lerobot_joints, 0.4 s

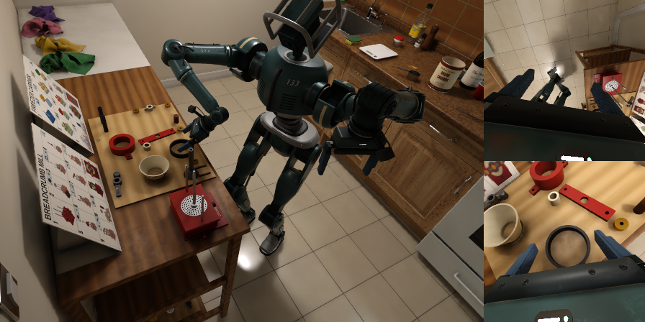R joints 102 31 -127 127 -124 98 151, 407 -230 71, 45 -54 -71, -77 -64 0, 110. L joints 150 49 -130 65 -62 114 -125, 438 432 433, 0 1 -100, 72 -69 0, 110. Torso joints 407. Base. Camera 1060 567 989, -57 -42 -71, -67 74 10
{"right_j1.pos": 101.6, "right_j2.pos": 30.8, "right_j3.pos": -127.1, "right_j4.pos": 127.0, "right_j5.pos": -124.4, "right_j6.pos": 98.4, "right_j7.pos": 151.0, "right_grip.pos": 100, "left_j1.pos": 150.0, "left_j2.pos": 49.3, "left_j3.pos": -129.8, "left_j4.pos": 65.2, "left_j5.pos": -61.9, "left_j6.pos": 113.9, "left_j7.pos": -125.2, "left_grip.pos": 100, "t1.pos": 406.7, "forward.pos": 0.0, "left.pos": 0.0, "turn_left.pos": 0.0}

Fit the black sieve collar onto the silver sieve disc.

{"right_j1.pos": 99.6, "right_j2.pos": 30.0, "right_j3.pos": -128.2, "right_j4.pos": 125.9, "right_j5.pos": -126.3, "right_j6.pos": 97.6, "right_j7.pos": 152.2, "right_grip.pos": 100, "left_j1.pos": 150.0, "left_j2.pos": 49.3, "left_j3.pos": -129.8, "left_j4.pos": 65.3, "left_j5.pos": -61.9, "left_j6.pos": 113.8, "left_j7.pos": -125.2, "left_grip.pos": 100, "t1.pos": 407.2, "forward.pos": -0.1, "left.pos": -0.1, "turn_left.pos": 0.0}
